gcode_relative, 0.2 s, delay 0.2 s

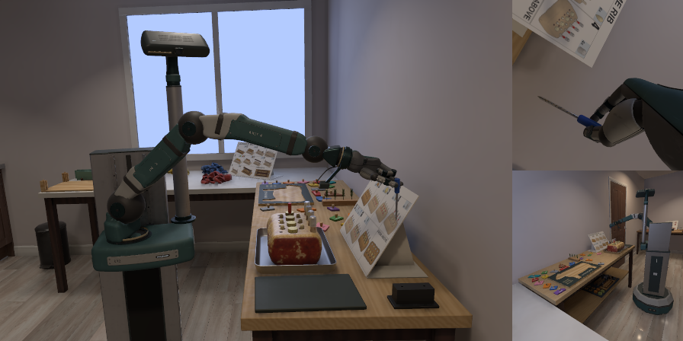R 379 743 331, 81 46 -37, -50 87 0, 3, tips 15 33 125, 16 57 126, 7 45 63. Base. Camera 1243 186 559, -96 19 -19, 20 98 -3

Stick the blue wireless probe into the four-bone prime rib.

G91 G1 X-29.9 Y-34.5 Z-0.3 A0.3 B-0.2 C1.6 S0.4
